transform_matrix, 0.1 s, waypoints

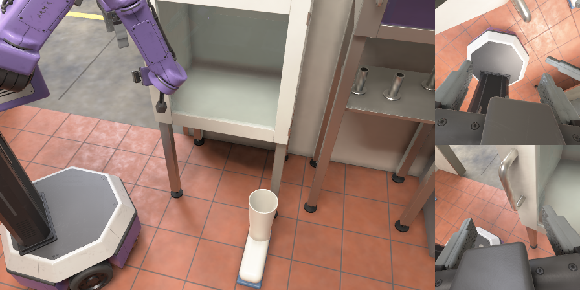R 413 -125 814, 8 86 -51, 99 -14 -8, 94. L 358 -26 906, 0 0 -100, 0 -100 0, 94. Camera 141 -1016 1449, 33 61 -72, 87 -49 -2
right matrix: 0.142 0.986 0.081 0.413 0.494 -0.142 0.858 -0.125 0.858 -0.082 -0.507 0.814; gripper: 0.094
left matrix: 1.000 0.000 0.000 0.358 0.000 -1.000 0.000 -0.026 0.000 0.000 -1.000 0.906; gripper: 0.094

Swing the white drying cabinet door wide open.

right matrix: 0.072 0.992 0.105 0.419 0.448 -0.126 0.885 -0.115 0.891 -0.017 -0.453 0.821
left matrix: 1.000 0.000 0.001 0.358 0.000 -1.000 0.000 -0.026 0.001 0.000 -1.000 0.907
